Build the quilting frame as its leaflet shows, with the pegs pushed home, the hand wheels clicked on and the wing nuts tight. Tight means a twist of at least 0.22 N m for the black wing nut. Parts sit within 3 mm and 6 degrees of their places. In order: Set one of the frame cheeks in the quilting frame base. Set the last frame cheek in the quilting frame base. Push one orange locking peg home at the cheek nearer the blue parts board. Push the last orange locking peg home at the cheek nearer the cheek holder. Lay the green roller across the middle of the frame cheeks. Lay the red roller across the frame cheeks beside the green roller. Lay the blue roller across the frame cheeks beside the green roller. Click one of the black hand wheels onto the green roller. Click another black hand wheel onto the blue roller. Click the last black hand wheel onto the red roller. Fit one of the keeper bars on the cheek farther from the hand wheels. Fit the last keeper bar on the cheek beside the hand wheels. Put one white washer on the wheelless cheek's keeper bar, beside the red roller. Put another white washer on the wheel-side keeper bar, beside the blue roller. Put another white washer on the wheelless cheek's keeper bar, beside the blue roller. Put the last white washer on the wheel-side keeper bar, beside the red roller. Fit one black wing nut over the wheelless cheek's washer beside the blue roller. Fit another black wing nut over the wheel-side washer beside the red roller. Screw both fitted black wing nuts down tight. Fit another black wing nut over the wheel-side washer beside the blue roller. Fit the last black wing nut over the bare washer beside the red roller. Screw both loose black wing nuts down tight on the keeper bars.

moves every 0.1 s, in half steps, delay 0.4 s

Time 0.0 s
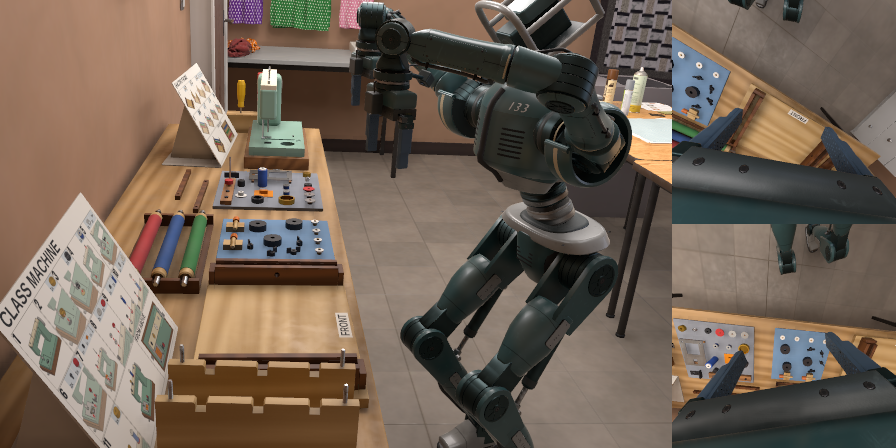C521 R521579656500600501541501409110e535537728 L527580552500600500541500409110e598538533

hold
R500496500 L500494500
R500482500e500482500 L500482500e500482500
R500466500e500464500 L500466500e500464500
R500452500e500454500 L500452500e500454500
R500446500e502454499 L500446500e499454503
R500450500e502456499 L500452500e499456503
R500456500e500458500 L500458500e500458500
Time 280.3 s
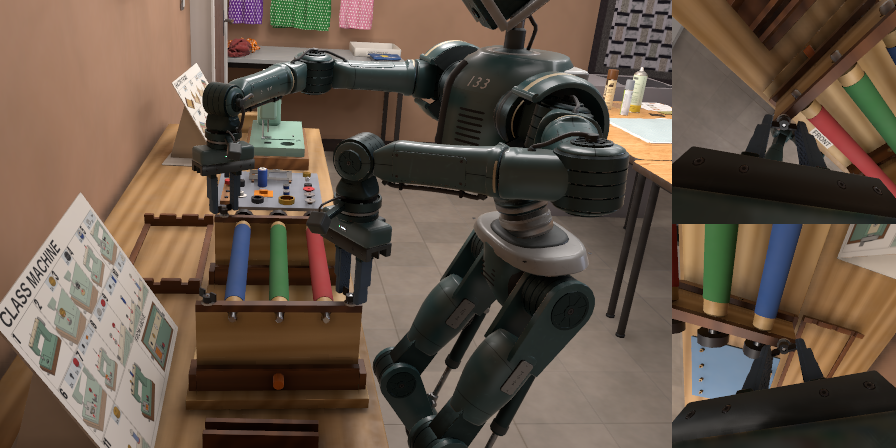C521 R449613562500600501418501442033e489554625 L511613476500600500440500580033e579552445

R500502500500620500500 L500500500500620500500e498498501
R500502500500622500500 L500500500500622500500
R500502500500622500500 L500500500501622502500
R500502500500626500500 L500500500501624502500
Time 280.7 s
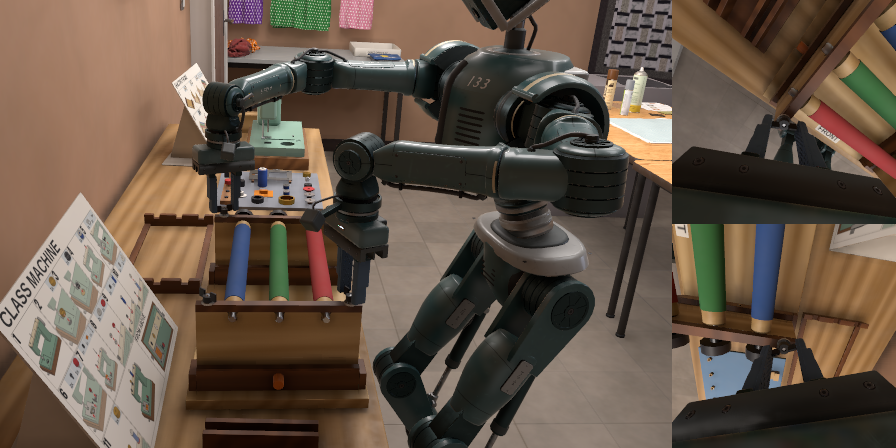C521 R449613562500600501407500463033e489554625 L511613476500600500461500592033e579552445

R500502500500626500500 L500500500500624500500e498498501
R501502502500624500500 L500500500500626500500
R501502502500622500500 L500500500500624500500
R500502500500624500500 L500500500500624500500
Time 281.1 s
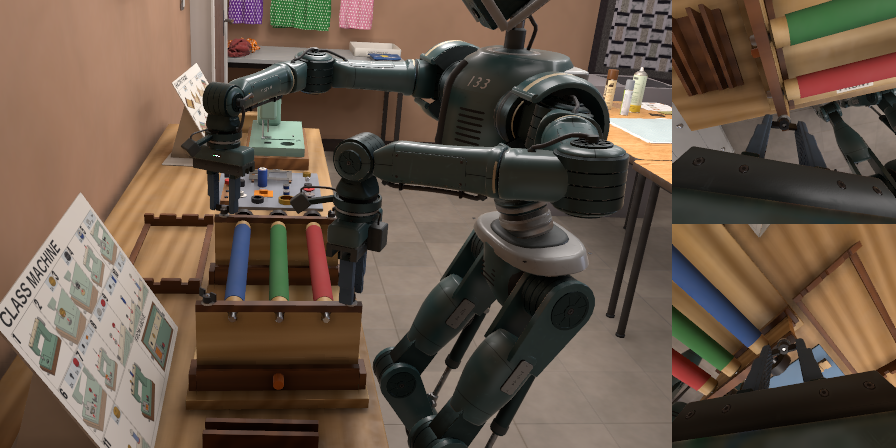C521 R450613562500600501413500548033e489554625 L511613476500600500546500589033e579553445

R500502500502624499500 L500500500500622500500e501494502
R500502500500624500500e501490497 L501500502502624499500
R501502502500624500500 L501500502502626499500
R501502502500614500500 L500500500500616500500
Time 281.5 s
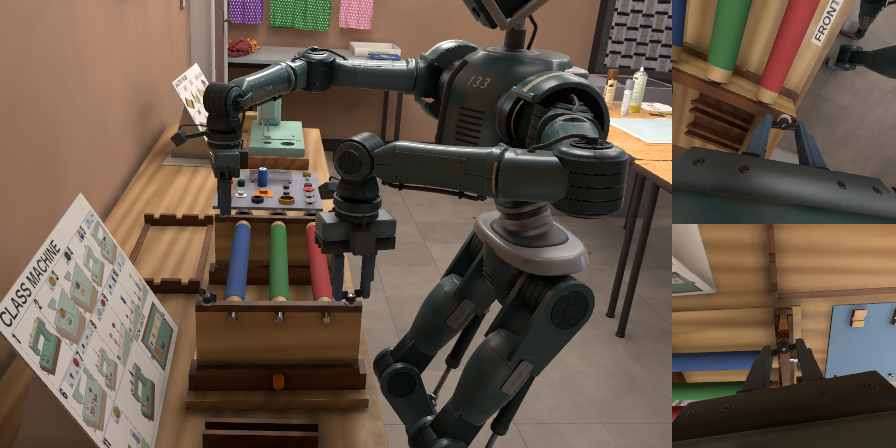C521 R450613562500600500484500599033e489553625 L511613476500600500598500518033e579553445

R501502502500574500500 L500500500500574500500
R500502500502528499510 L500500500500528500510
R500502500502506499509 L500500500500504500509
R500500500
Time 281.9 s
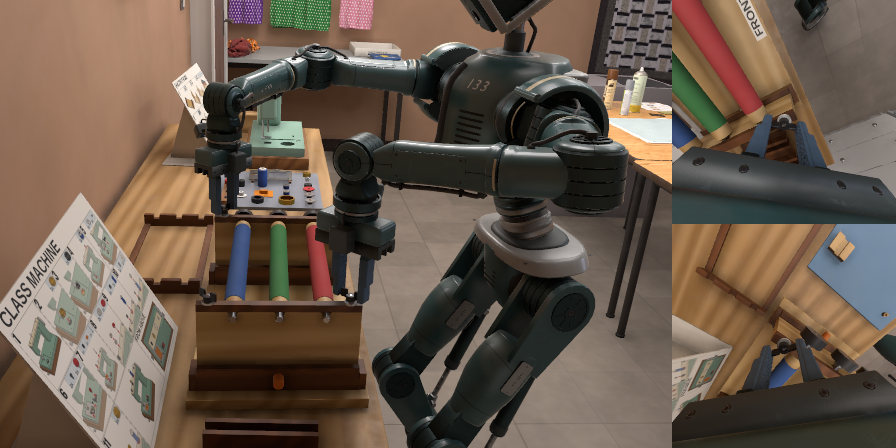C521 R450613562500600500567500574033e489551625 L511613476500600500576500435033e579552445

hold
R500498500498490501500 L500500500500492500500
R500498500498450501500 L500500500500450500500
R500500500500404500500 L500500500500404500500
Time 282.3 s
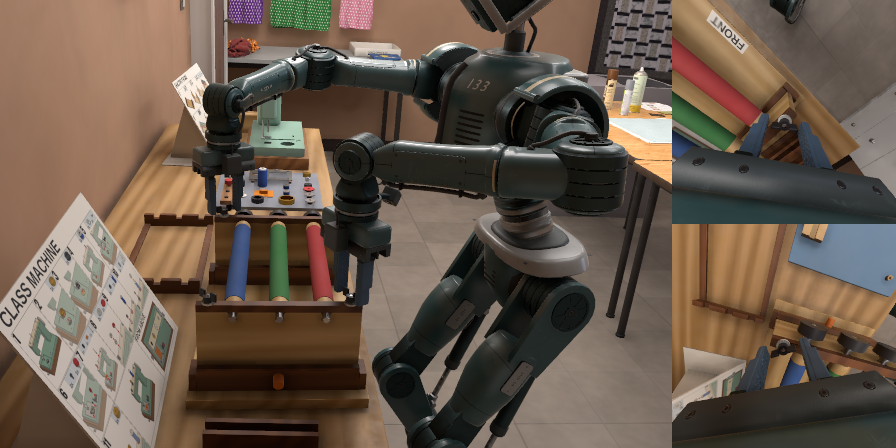C521 R450614562501600501582499557042e489551624 L511613476500600500559500419042e579552445

R500500500500380500500 L500500500500380500500
R499500498500378500500 L500500500500378500500
R500500500501376502500 L500500500500376500500
R500502500501376502500 L500500500500376500500e498498501
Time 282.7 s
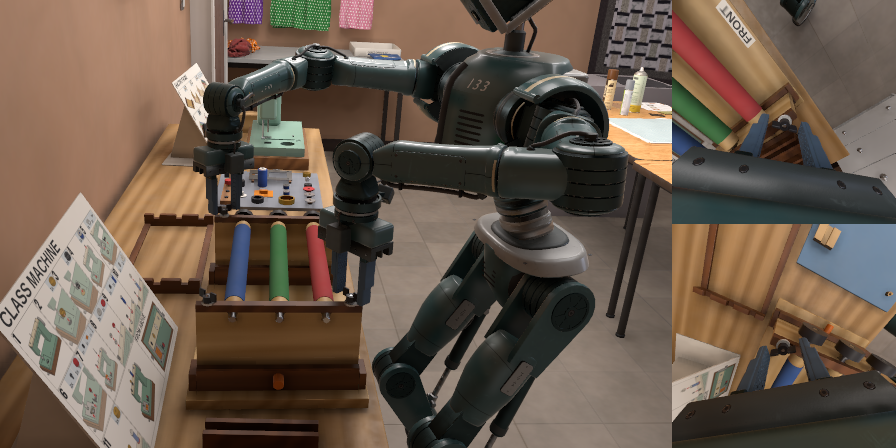C521 R450613562500600500566500575042e489551625 L511613476500600500577500436042e579552445

R500500500500376500500 L500500500500376500500
R500500500500376500500 L500500500500376500500
R500500500500376500500 L500500500500378500500
R500500500500376500500 L500500500500376500500e498496501
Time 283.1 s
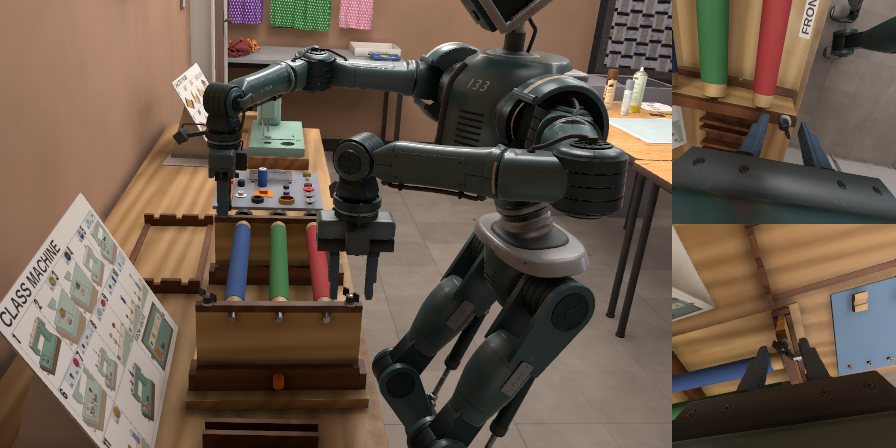C521 R450614562500600501483499599042e489553625 L511613476500600500598500519042e579553445

R500500500500378500500 L500500500500376500500
R499500498500374500500 L500500500500374500500
R500502500500376500500 L502502499499378498500
R500500500500386500488 L500500500499386498488e496496502
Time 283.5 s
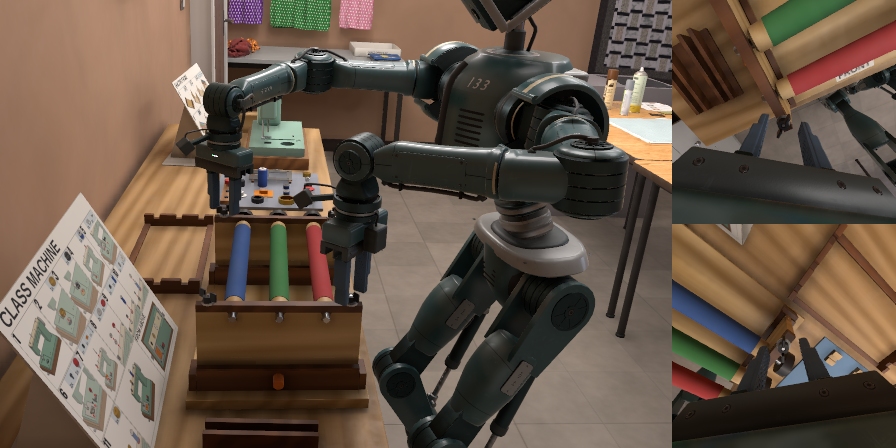C521 R450614562500600501412500548042e489553625 L511613476500600500546500589042e579553445

R500500500500426500500 L500500500500426500500
R500498500500472500500 L500498500500472500500
R502498499500496500494 L500500500500494500494
hold
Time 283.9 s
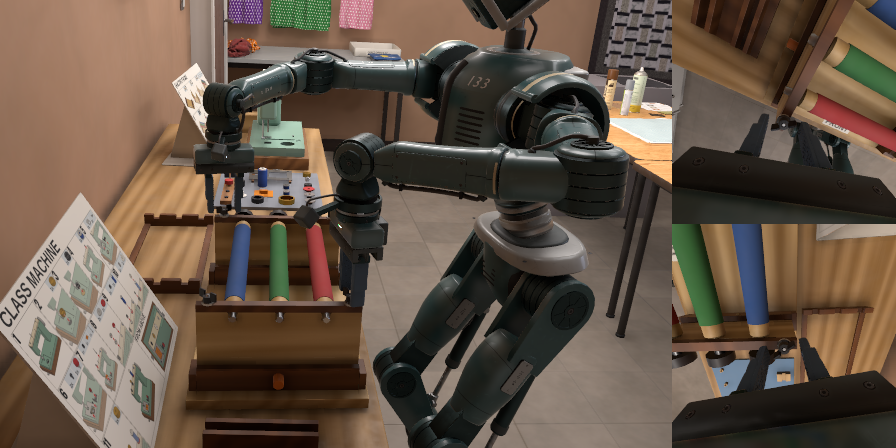C521 R450614562500600501408500461041e489554625 L511613476500600500460500591042e579553445

hold
R500498500500508500500 L500500500500510500500
R500498500500550500500 L500500500500550500500
R500498500500596500500 L500500500500596500500
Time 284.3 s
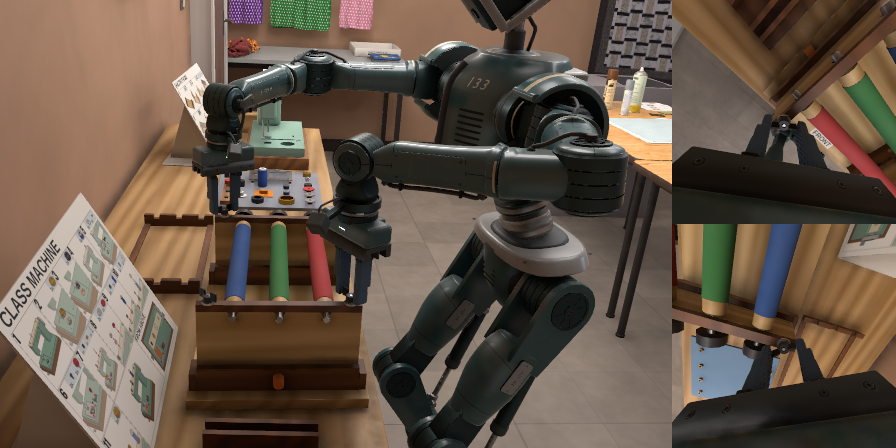C521 R449614562500600501418500442033e489554625 L511613476500600500440500580033e579552445

R500498500500618500500 L500500500501618502500
R500498500500624500500 L500500500501624502500e501494502
R500498500500624500500e502496504 L500500500500624500500
R500498500498624501500 L500500500500624500500e502498499
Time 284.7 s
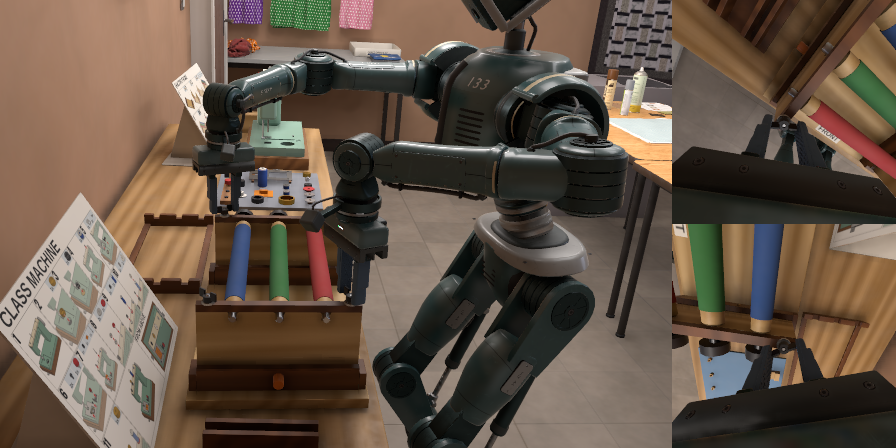C521 R450614562500600501407500463033e489554625 L511613476500600500460500592033e579552445

R498500501500622500500 L500500500501622502500
R500498500500624500500 L500500500501624502500
R500498500500624500500e500490500 L500500500500624500500
R500498500500624500500 L501500502500624500500
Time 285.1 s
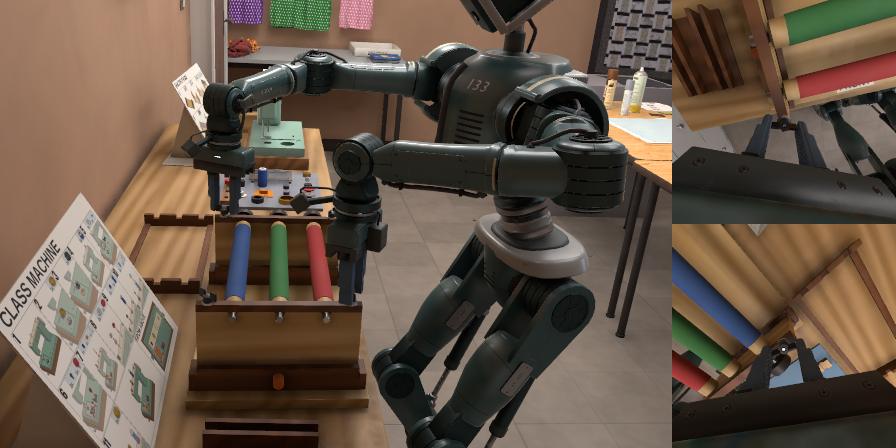C521 R450614562500600501413500549033e489554625 L511613476500600500547500588033e579551445

R500498500500626500500 L500500500500626500500
R500498500500624500500 L500500500502624499500
R501500502500624500500 L500500500502624499500
R501500502500616500500 L500500500500614500500
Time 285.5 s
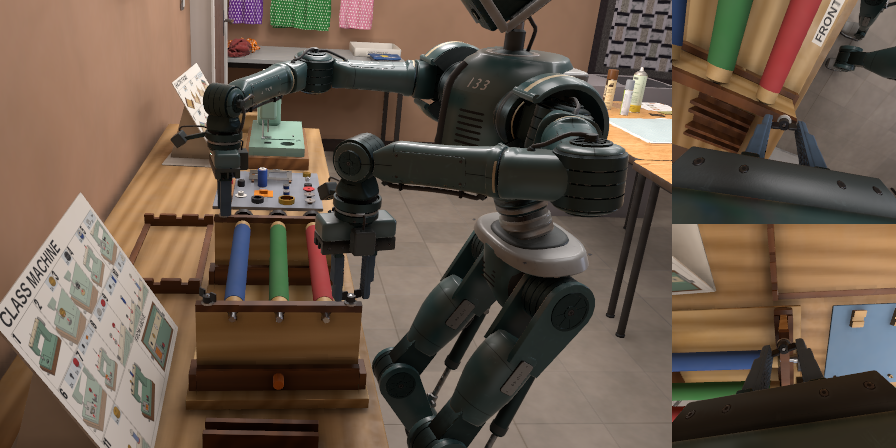C521 R450614562500600501483499599033e489553625 L511613476500600500598500519033e579552445

R501500502500574500500 L500500500500574500500
R501500502500530500500 L500500500500530500500
hold
hold
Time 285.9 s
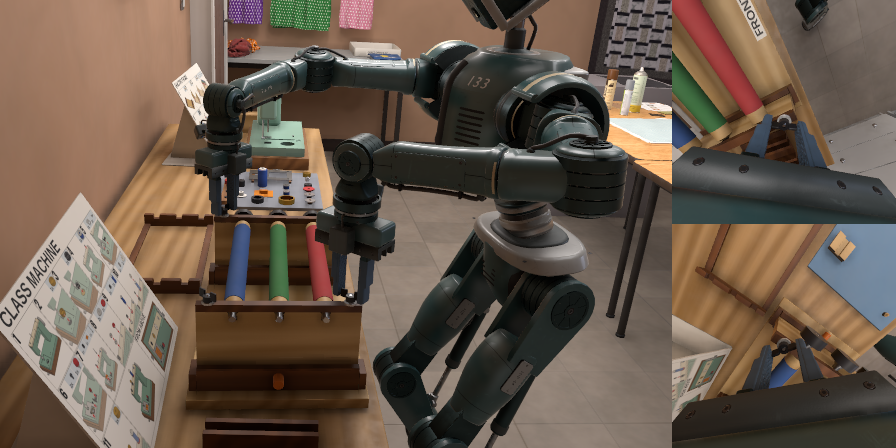C521 R450614562500600500567500575033e489553625 L511613476500600500576500435033e579553445

hold
R501500502502498499510 L500500500500500500510
R501500502502498499509 L500500500500500500509
hold
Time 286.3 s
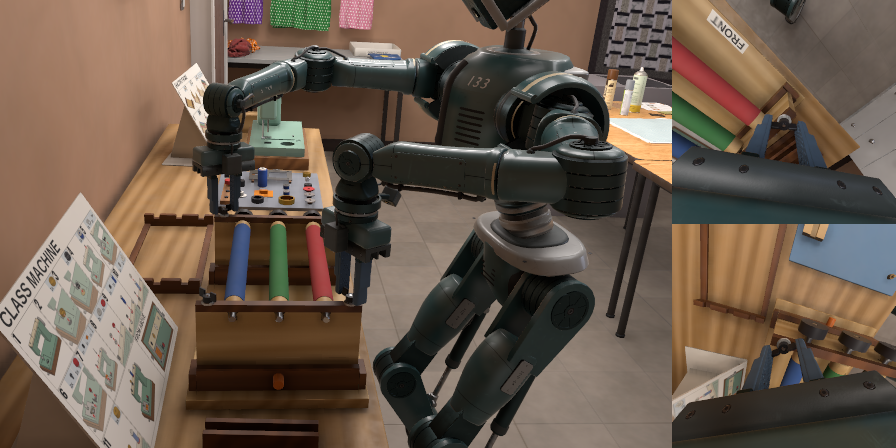C521 R450614562500600500582500557033e489552625 L511613476500600500560500420033e579553445

hold
R500500500500492500500 L501500502500492500500
R500500500500452500500 L501500502500454500500
R500500500500410500500 L500500500500412500500
R500500500500388500500 L499500498500388500500
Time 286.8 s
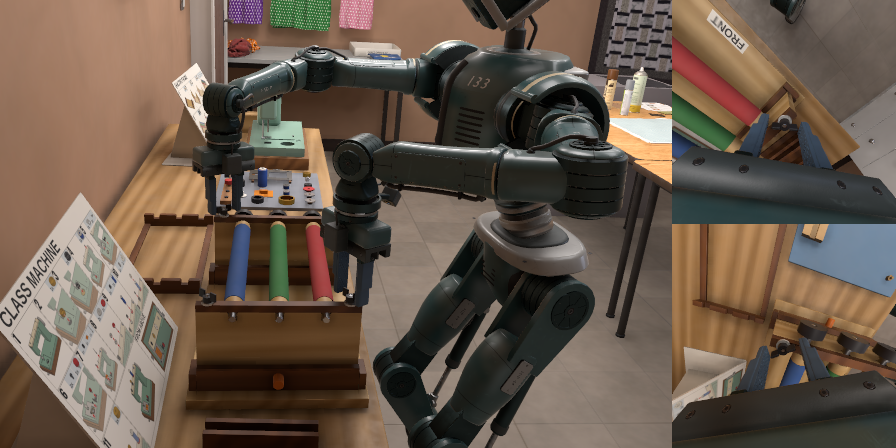C521 R450614562500600501582499557042e489552625 L511613476500600500559500420042e579553445

R500500500500384500500 L500500500500384500500
R500500500498382501500 L500498500500384500500e500498500
R500500500498384501500 L502500499500384500500
R500500500500382500500 L502500499500384500500
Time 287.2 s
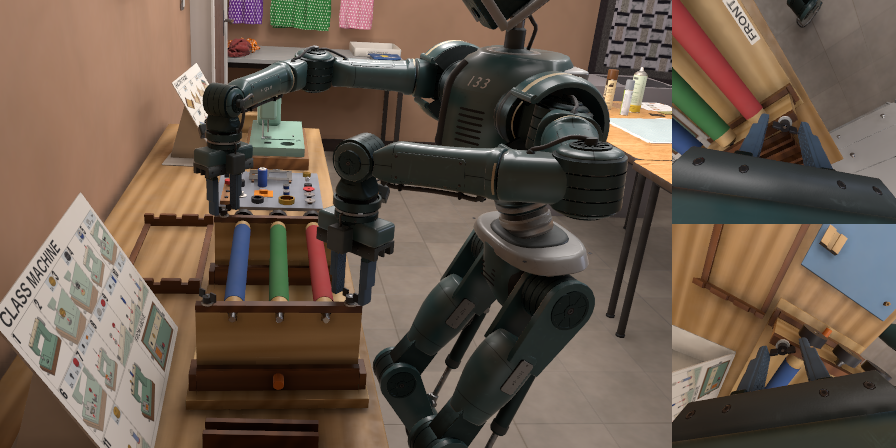C521 R450614562500600501559499581042e489553625 L511613476500600500582500442042e579553445

R499502498501382502500e502502499 L500502500500384500500e500496500
R499500498501382502500 L500500500500384500500
R500500500500384500500 L500498500500384500500
R500500500500384500500 L500500500500386500500
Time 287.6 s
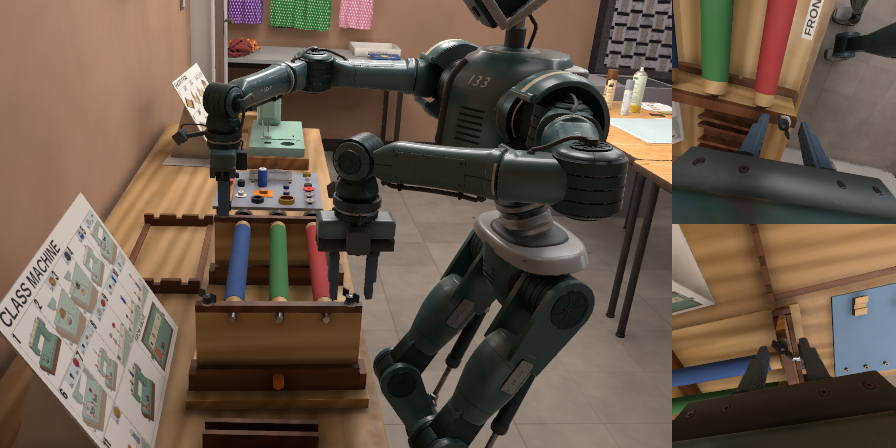C521 R450614562500600500479500598042e489553625 L511613476500600500597500523042e579553445

R500500500500384500500 L500500500500384500500
R500500500500382500500 L500500500500382500500e501494502
R500500500500384500500 L500500500500384500500
R500498500500384500500 L500498500500386500500
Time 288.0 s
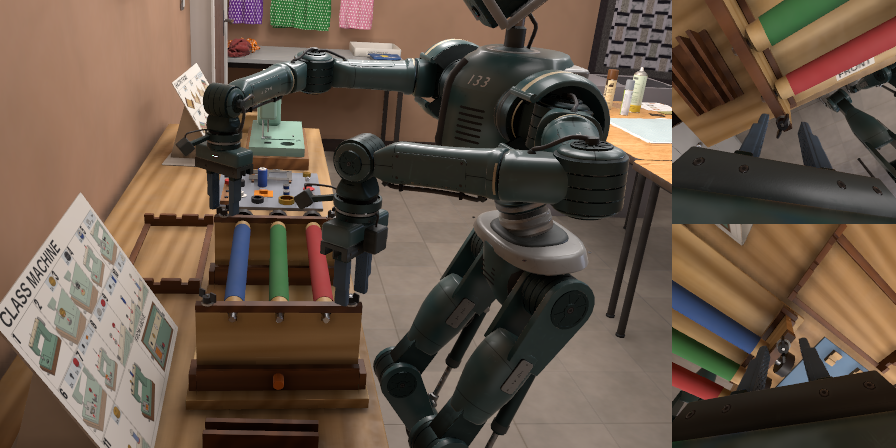C521 R450614562500600501412500548042e489554625 L511613476500600500548500588042e579553445

R500496500500392500488 L500500500499394498488
R500500500500430500500 L500502500500432500500
L498500501500474500500
R500502500500496500494
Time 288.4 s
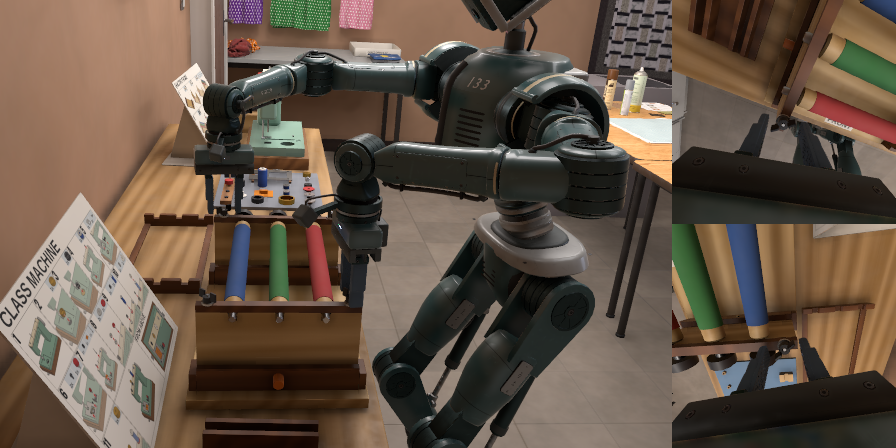C521 R450614562500600501406500466042e489555625 L511613476499600500466500594042e579553445

L500498500500500500494
hold
R500502500500510500500 L500498500500508500500
R500502500500550500500 L500500500500550500500
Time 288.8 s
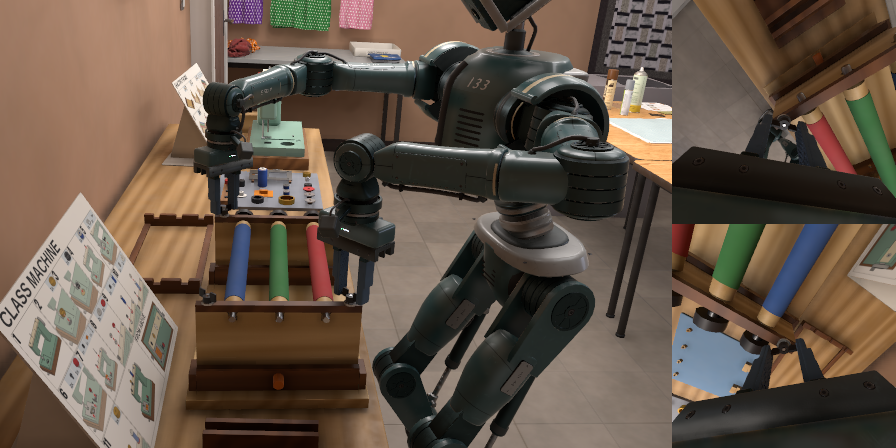C521 R450613562500600501436501424033e489555625 L511613476500600500424500565033e579553445

R500502500500596500500 L500500500500596500500
R500502500500618500500 L500500500500618500500e500496500
R500502500500622500500 L500500500500622500500
R500502500500624500500 L498500501502624499500
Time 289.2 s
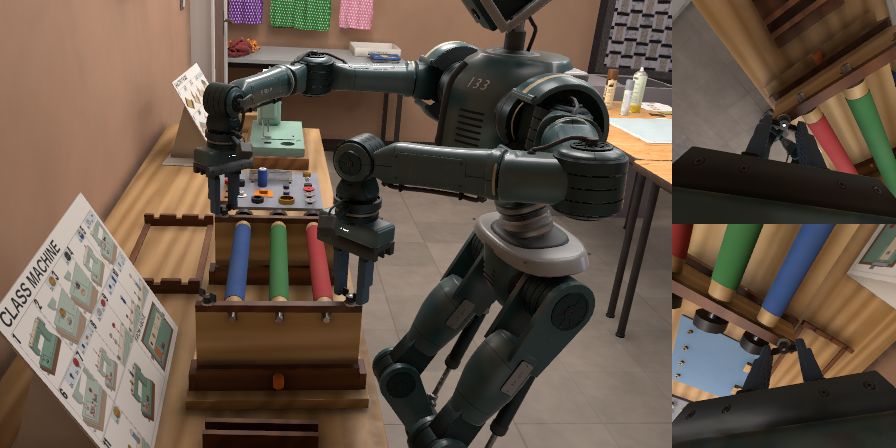C521 R450613562500600501431501428033e489555625 L511613476500600500428500570033e579553445

R500502500500622500500 L498500501502622499500
R500502500500624500500 L499500503503624501500
R500502500500624500500 L499500503503624501500e503494501
R500502500500622500500e502494504 L499500503500622500500
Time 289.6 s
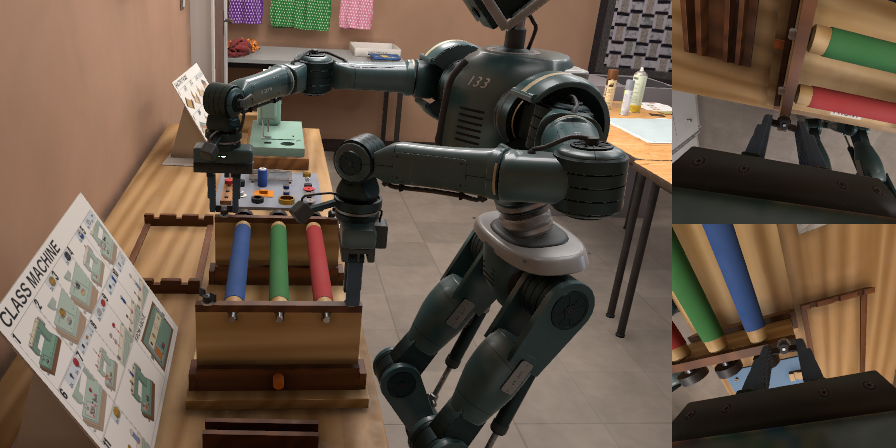C521 R450614562500600501400500504033e489555625 L511613476500600500505500600033e579553445

R500502500500626500500 L501498502500626500500e500498500
R500502500500624500500 L501500502502624499500
R501502502500624500500e500492500 L500500500502624499500
R499502503500624500500 L501500502502624499500
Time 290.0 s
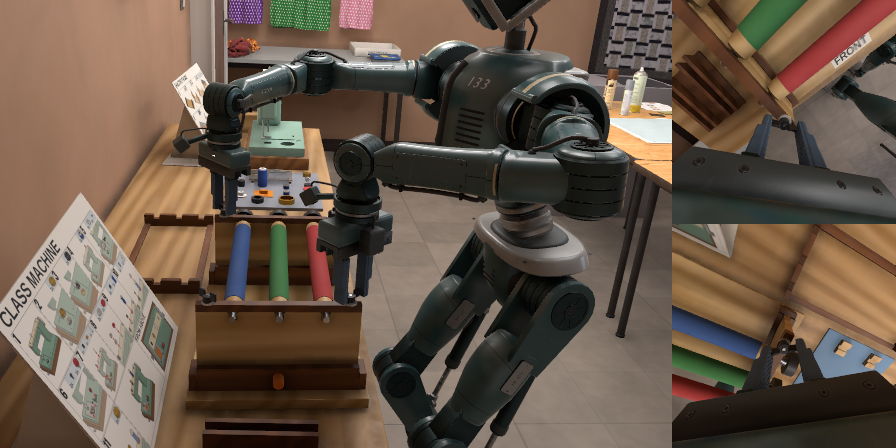C521 R450614562500600501441499580033e489555625 L511613476500600500581500559033e579553445

R499502503500616500500 L501500502500616500500
R501502502500572500500 L501500502500572500500
R501502502500528500510 L503500501502528499510
R501502502500506500509 L503498501502506499509
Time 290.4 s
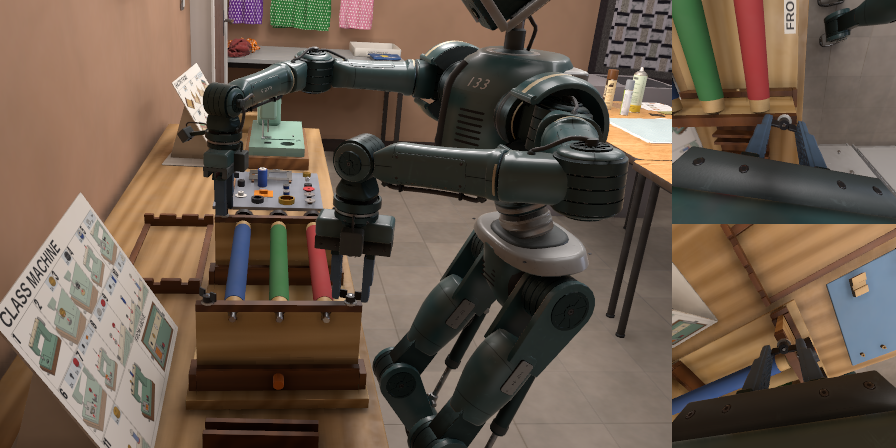C521 R450614562500600501526499596033e489553625 L511613476499600500596501472033e579554445

hold
L499500498
R499498498500490500500 L499502498500490500500e496494502
R499500498500448500500 L500500500500448500500e498494501
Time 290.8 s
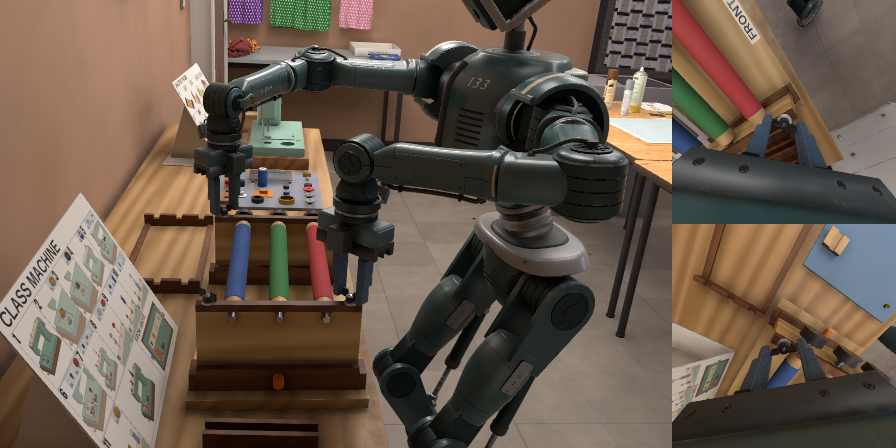C521 R450614562500600501565499576041e489552625 L511613476500600501575501434037e579554445

R500500500500404500500 L498498501500404500500
R500500500501382502500 L500500500499382498500
R498498501501378502500 L499500498499378498500
R500500500500376500500e500504500 L500500500500376500500e500496500
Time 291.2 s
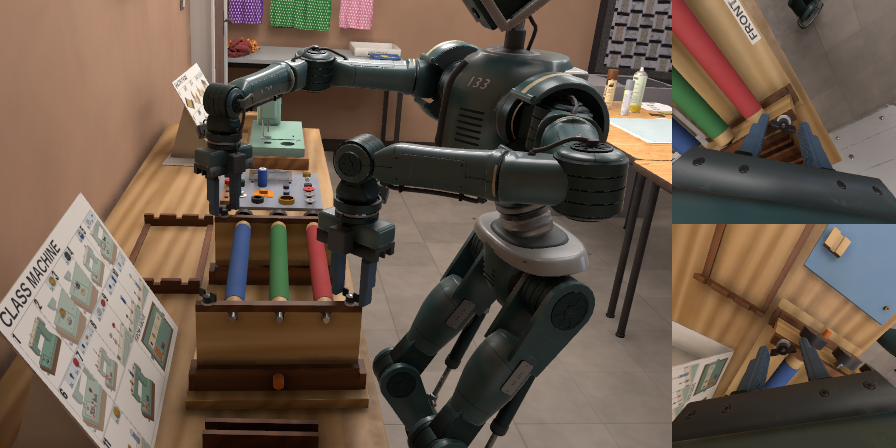C521 R450614562500600500560500580042e489552625 L511613476500600501579500439042e579554445

R500502500500376500500 L500502500500376500500
R500502500500376500500 L500500500500376500500
R500500500500376500500 L500500500500376500500
R499498498500378500500 L502500499499378498500e503496501
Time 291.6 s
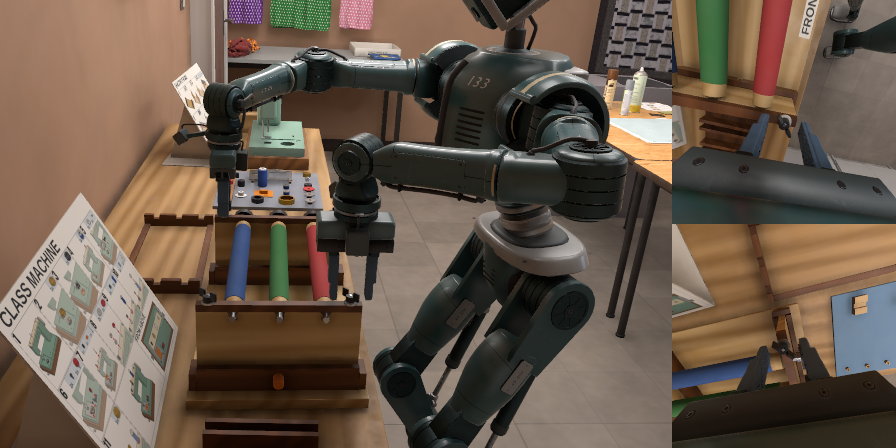C521 R450614562500600501480499598042e489553625 L511613476500600500598500519042e579554445

R500500500500376500500 L502500499499376498500
R500500500500378500500 L500498500500376500500
R500498500500376500500 L498500501500376500500
R500500500500376500500 L500502500500376500500
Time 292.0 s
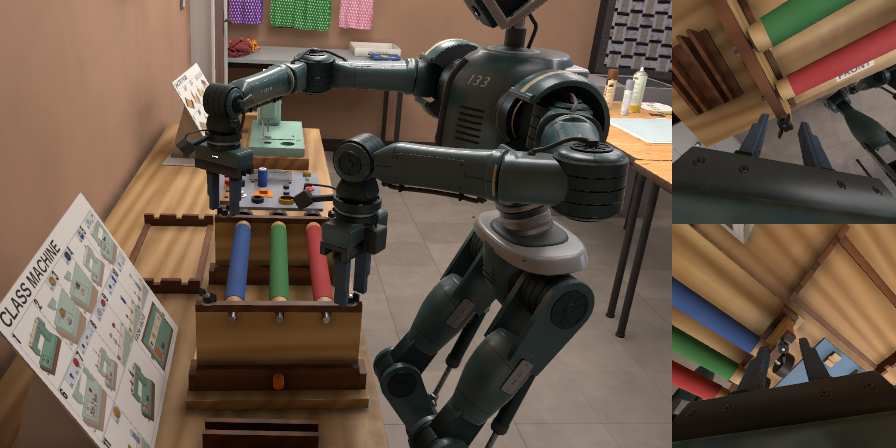C521 R450614562500600501411500545042e489554625 L511613476500600501546500589042e579554445

R500500500500386500488 L500500500499386498488e500492500
R500500500500426500500 L500500500499426498500
R500500500500472500500 L498500501500472500500
R500502500500494500494 L500500500500496500494
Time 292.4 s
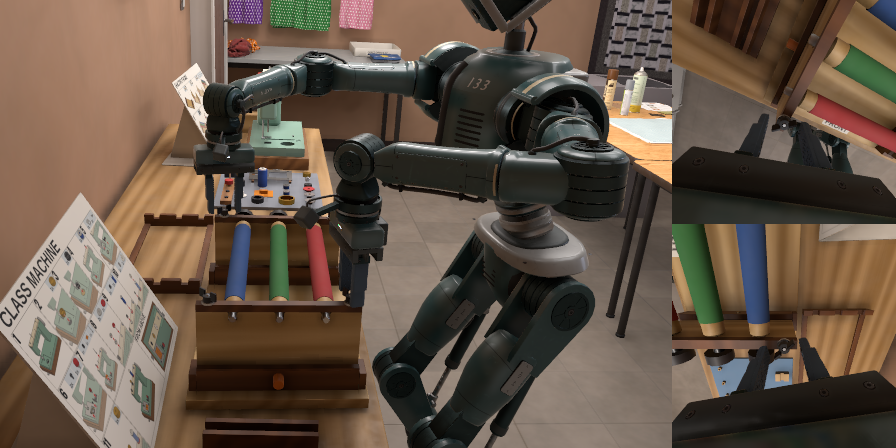C521 R450614562500600501409501459042e489555625 L511613476500600501460499591042e579554445

hold
hold
R500502500500510500500 L500500500500508500500
R500502500500552500500 L500500500500550500500
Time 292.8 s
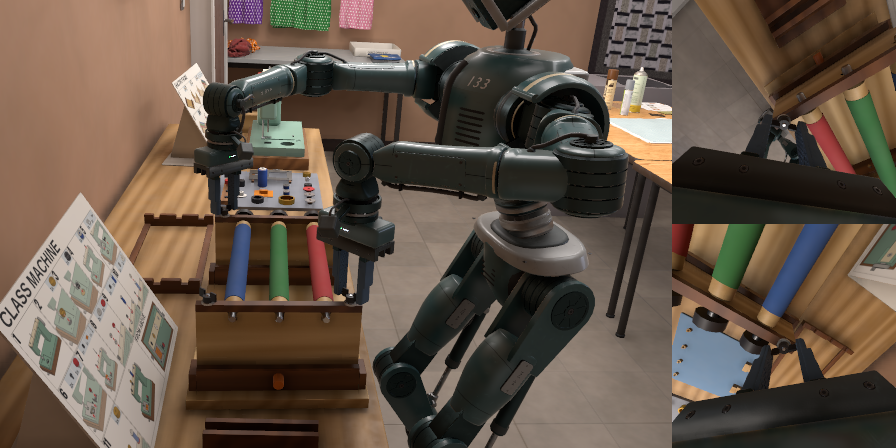C521 R450614562500600501436501423033e489555625 L511613476500600500424500565033e579553445

R500502500500596500500 L500502500501596502500
R500502500500618500500 L500502500501618502500
R500502500500624500500 L500500500500624500500
R500502500500624500500e500492500 L500500500500624500500e500504500
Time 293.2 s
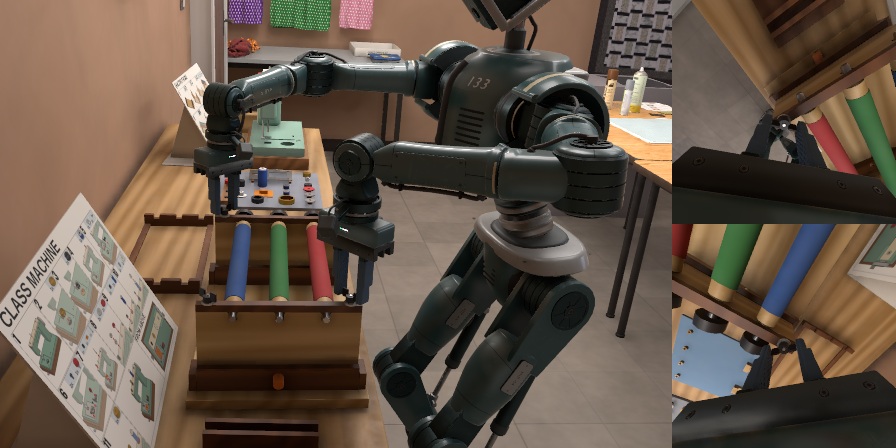C521 R450614562500600501431501427033e489555625 L511613476500600500428500570033e579553445

R498502501500624500500 L498502501501624502500e498498501
R498502501500624500500 L498502501501624502500
R498502501500622500500 L498502501502622499500
R498502501500624500500 L500500500502624499500
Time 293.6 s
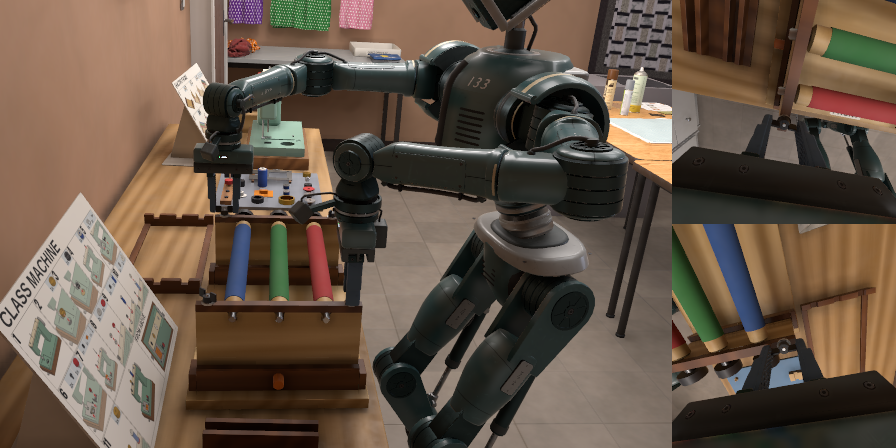C521 R450614562500600501400500504033e489555625 L511613476500600500505500600033e579554445

R498502501500624500500 L501500502502624499500e503496501
R498502501500622500500 L501500502500622500500
R498502501500624500500 L501500502502622499500
R498502501500624500500 L500500500502624499500
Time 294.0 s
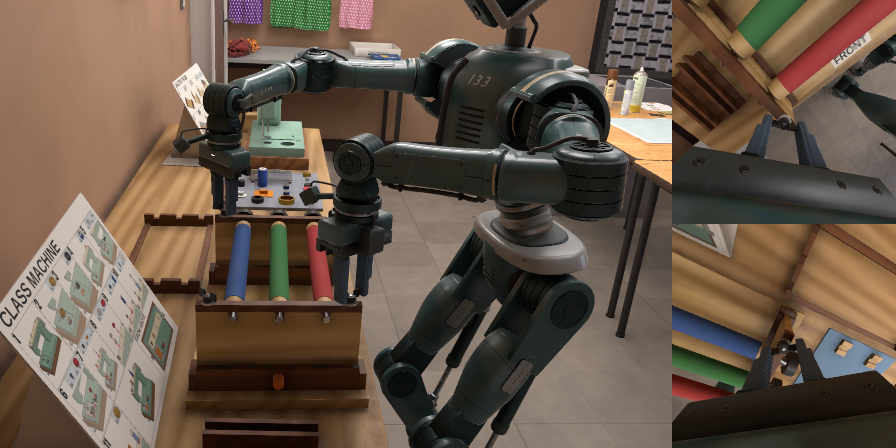C521 R450614562500600501441500581033e489553625 L511613476500600500581500558033e579554445

R498502501500616500500 L501500502502618499500
R499502503500574500500 L501500502500574500500
R499502503500528500500 L501500502500528500500
hold
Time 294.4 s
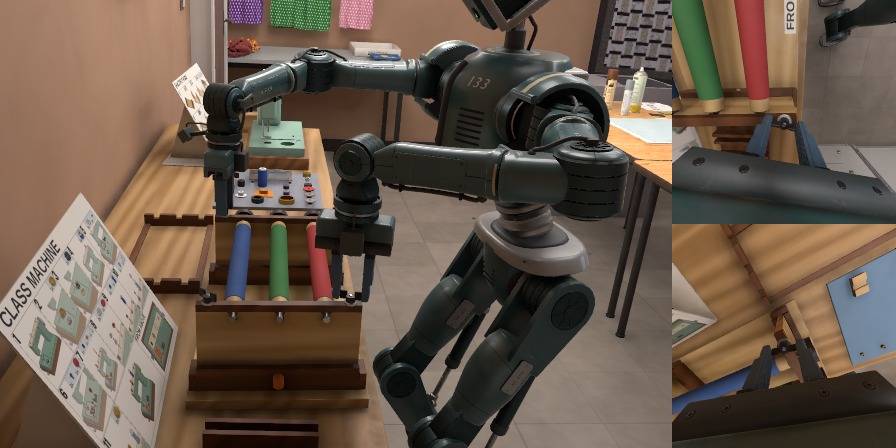C521 R450614562500600500526499597033e489553625 L511613476500600500596501473033e579553445

hold
hold
R498502501500500500510 L500500500500498500510
R498502501500500500508 L500500500500498500508
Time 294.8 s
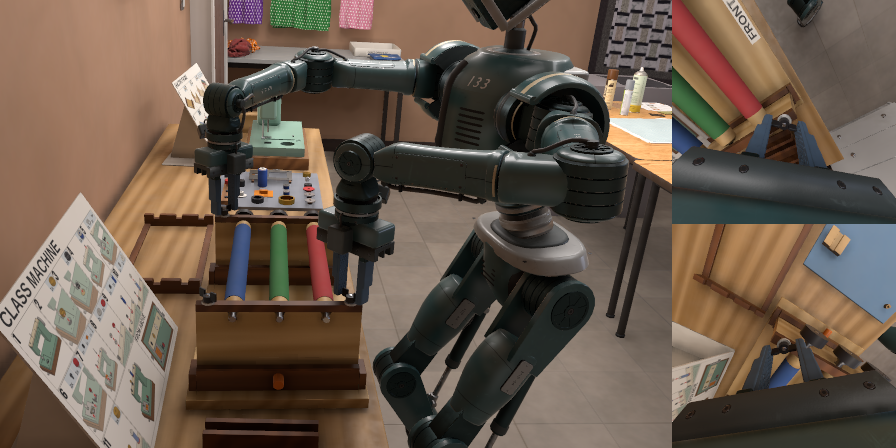C521 R450614562500600500565500576033e489553625 L511613476499600500575501434033e579554445

hold
hold
R502498499501492502500e500502500 L502500499502492499500e500492500
R502498499501450502500e499498498 L500500500502450499500
R500500500500404500500 L500500500500406500500
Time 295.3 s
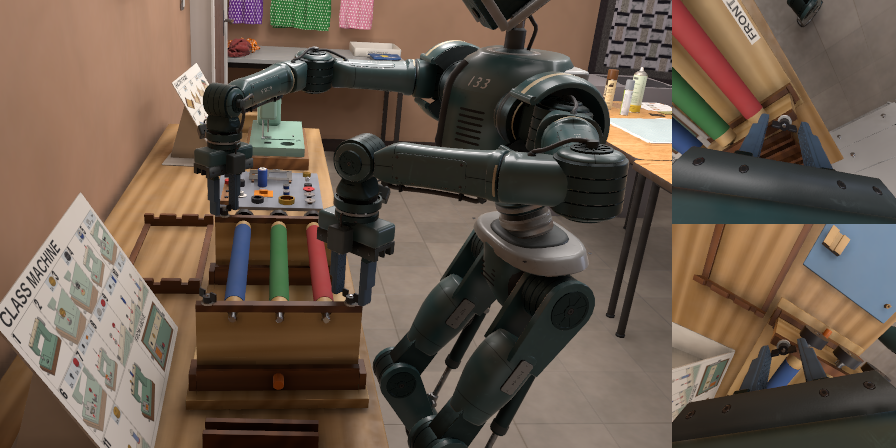C521 R450614562500600500565500576041e489553625 L511613476499600500575500434041e579554445

R500500500500380500500 L500502500499382498500
R500500500500378500500 L500500500499376498500
R500500500500376500500 L498500501500374500500e498498501
R499500498500376500500 L500500500500376500500
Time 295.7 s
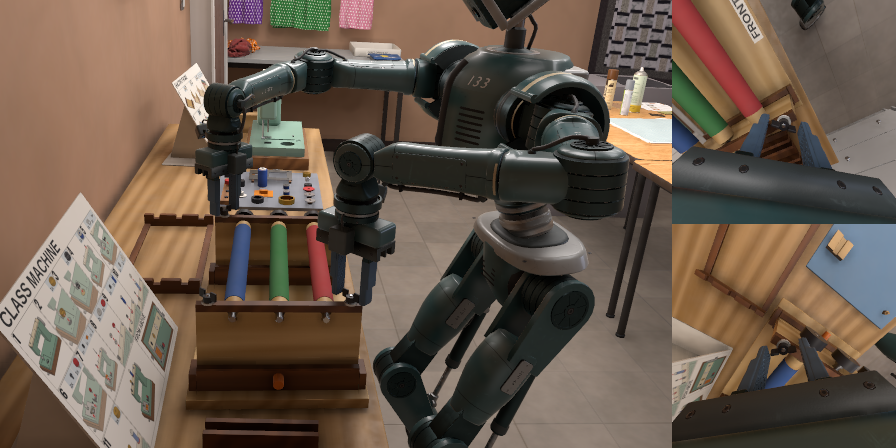C521 R450614562500600501554500584041e489553625 L511613476500600501584501446041e579553445

R499500498501376502500 L500500500500376500500
R500500500501376502500 L500500500500376500500
R501500502500378500500 L500500500499378498500e498496501
R500500500500376500500 L502500499499378498500
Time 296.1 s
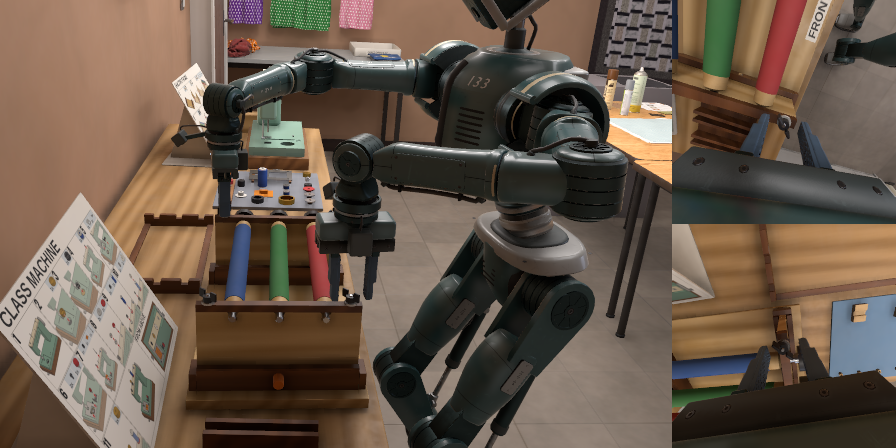C521 R450614562500600501469500595041e489554625 L511613476500600501595500530041e579554445

R500500500500376500500 L500500500500378500500
R500500500500378500500 L500500500500378500500
R500500500500378500500 L500500500500376500500
R500500500500386500489e498502501 L500500500499384498489e498494501
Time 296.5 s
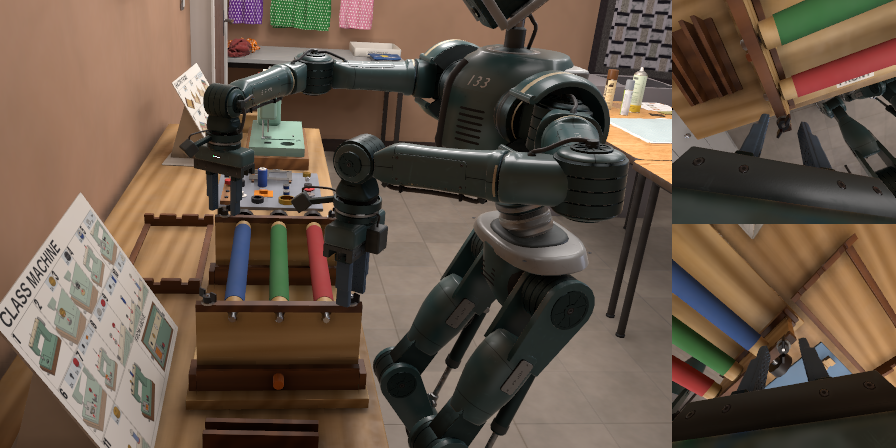C521 R450614562500600501406500535041e489554625 L511613476500600501536499593041e579554445

R500500500500426500500 L500500500499426498500
R500500500500470500500 L500500500500472500500
R500500500500494500494 L500500500500496500494
hold
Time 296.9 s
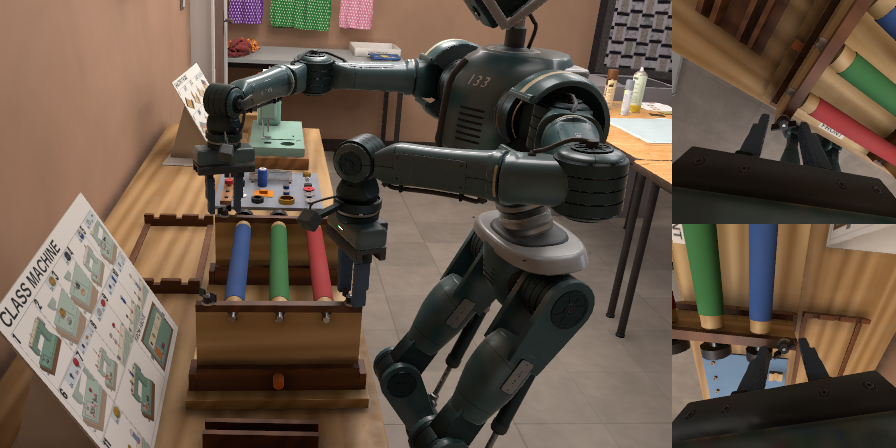C521 R450614562500600501414500449041e489555625 L511613476500600501450499586041e579554445

L500500500500500500500
R500500500500510500500 L500500500500508500500
R500500500500552500500 L500500500500550500500
R500500500500596500500 L500500500501596502500
